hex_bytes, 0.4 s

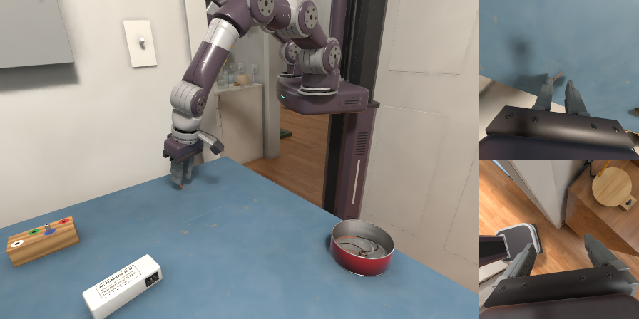R -214 208 1146, -3 91 -42, -100 -2 3, 94. L -174 327 639, -25 95 18, -55 2 -83, 27. Base. Camera 1148, -2 41 91, 100 5 0

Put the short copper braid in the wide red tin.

80080080080080080000083C80F8E780D805800C56800800800
